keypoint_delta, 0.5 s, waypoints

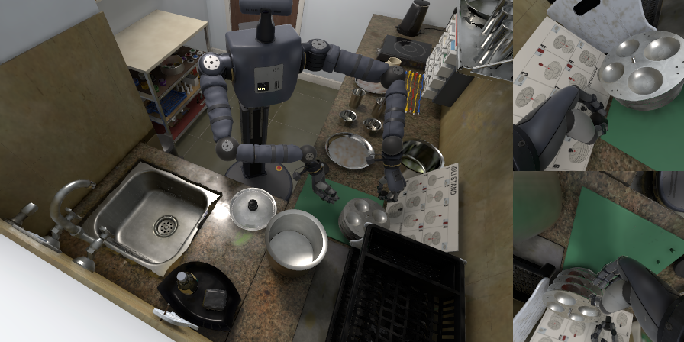R 328 912 520, 75 20 -63, -16 98 13, 18, tips 15 30 124, 21 64 126, 4 63 125, -13 64 122, -28 66 109. L 535 917 544, -4 100 3, -35 -4 94, 18, tips 15 -30 124, 24 -56 124, 5 -69 126, -10 -42 56, -22 -42 51. Base. Camera 1028, 1 81 59, 100 -1 0

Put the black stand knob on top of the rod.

R500500500t500500501i500500500m500500500r500500500l500500500 L479437463492498490495500527t502469487i497511496m500522490r500499500l500500500 B500500500
